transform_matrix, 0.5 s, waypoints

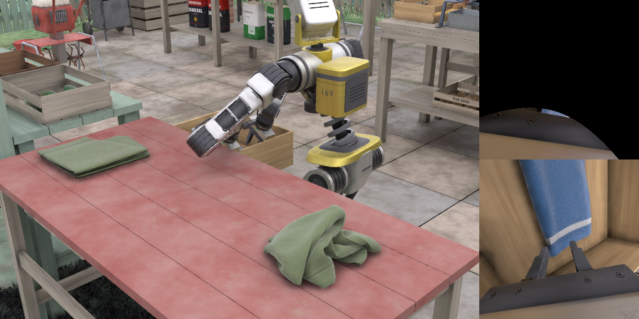R 340 8 701, 52 -6 -85, 85 -8 52, 42. L 359 184 703, 53 -6 -85, 84 -9 53, 42. Base. Camera -1132 1641 1609, 63 -67 -40, -74 -68 -3
right matrix: 0.099 0.849 0.519 0.340 0.995 -0.081 -0.057 0.008 -0.006 0.522 -0.853 0.701; gripper: 0.042
left matrix: 0.103 0.843 0.527 0.359 0.995 -0.086 -0.057 0.184 -0.002 0.530 -0.848 0.703; gripper: 0.042
base: 0.000 0.000 0.000

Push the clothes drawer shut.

right matrix: 0.094 0.963 0.251 0.352 0.996 -0.090 -0.026 -0.010 -0.003 0.252 -0.968 0.870
left matrix: 0.105 0.960 0.261 0.374 0.994 -0.102 -0.026 0.178 0.002 0.263 -0.965 0.871
